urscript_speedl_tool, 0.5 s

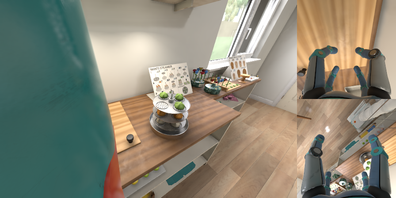R 328 -78 15, 0 100 0, -50 0 87, 126, tips 0 -73 123, 72 0 123, 0 72 123, -72 0 123. L -359 309 482, 1 99 11, -93 -3 36, 61, tips 0 37 123, 37 0 123, 0 -37 123, -37 0 123. Base. Head 60 32. Camera 472, 0 53 85, 100 0 0

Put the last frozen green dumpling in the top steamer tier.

speedl(in_tool([0.000, 0.000, 0.000, 0.00, 0.00, 0.00]), a=5) # right
rq_move(0) # right
set_thumb([0.000, 0.000, 0.000]) # right
set_index([0.000, 0.000, 0.000]) # right
set_middle([0.000, 0.000, 0.000]) # right
set_ring([0.000, 0.000, 0.000]) # right
speedl(in_tool([0.156, 0.174, 0.034, -0.08, 0.00, -0.04]), a=5) # left
rq_move(133) # left
set_thumb([0.000, 0.000, 0.000]) # left
set_index([0.000, 0.000, 0.000]) # left
set_middle([0.000, 0.000, 0.000]) # left
set_ring([0.000, 0.000, 0.000]) # left
set_base([0.000, 0.000, 0.000])
set_head([0.00, 0.00])
